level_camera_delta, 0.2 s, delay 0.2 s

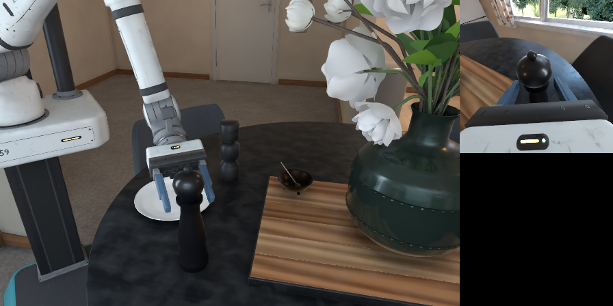R -76 365 522, 33 46 -82, -93 1 -37, 72. Camera 1295, 0 46 89, 100 0 0

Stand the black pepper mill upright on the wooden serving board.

R504529492500501500500
